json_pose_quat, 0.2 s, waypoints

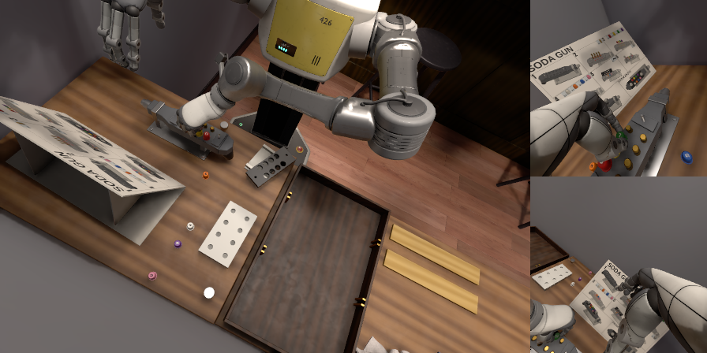R 514 -258 374, 0 0 -100, 100 0 0, 104, tips 9 -10 133, 25 112 135, 7 113 135, -11 113 131. L 489 -193 112, -12 -17 -98, -81 59 0, 2, tips 17 -39 133, 17 -65 135, 7 -49 68, -11 -47 60. Base. Camera 882 40 766, -46 1 -89, -34 92 19
{"right": {"position": [0.514, -0.258, 0.374], "rotation": [0.001, -0.707, -0.707, 0.001], "gripper": 0.104, "thumb": [0.009, -0.010, 0.133], "index": [0.025, 0.112, 0.135], "middle": [0.007, 0.113, 0.135], "ring": [-0.011, 0.113, 0.131]}, "left": {"position": [0.489, -0.193, 0.112], "rotation": [0.094, 0.452, -0.886, 0.047], "gripper": 0.002, "thumb": [0.017, -0.039, 0.133], "index": [0.017, -0.065, 0.135], "middle": [0.007, -0.049, 0.068], "ring": [-0.011, -0.047, 0.060]}, "base": [0.000, 0.000, 0.000]}

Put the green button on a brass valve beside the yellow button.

{"right": {"rotation": [0.002, -0.707, -0.707, 0.001]}, "left": {"position": [0.487, -0.191, 0.101], "rotation": [0.094, 0.452, -0.886, 0.046], "gripper": 0.000, "thumb": [0.020, -0.069, 0.120], "index": [0.023, -0.035, 0.120]}}
